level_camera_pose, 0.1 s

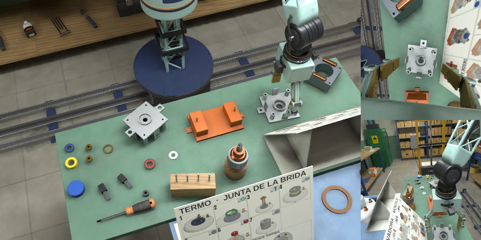R 349 1208 859, 0 100 1, 20 1 -98, 147. Base. Camera 1286, -2 85 53, 100 3 0
R587802465500600501520501402147 B500500500

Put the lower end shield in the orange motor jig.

R587808465500600500520500402147
